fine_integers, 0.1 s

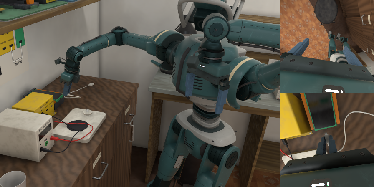R 444 -481 82, 17 -19 -97, -73 -68 0, 11. L 312 276 350, 0 0 -100, 0 -100 0, 110. Base. Camera 887 787 713, -52 -74 -43, -83 55 6
44410,-48120,8185,27661,-12097,3577,1122,31163,27624,35028,31412,-3,2,11000,0,0,0

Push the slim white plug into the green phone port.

44582,-48340,5984,27690,-12058,3638,0,31161,27627,35026,31412,-4,1,11000,1,-1,0
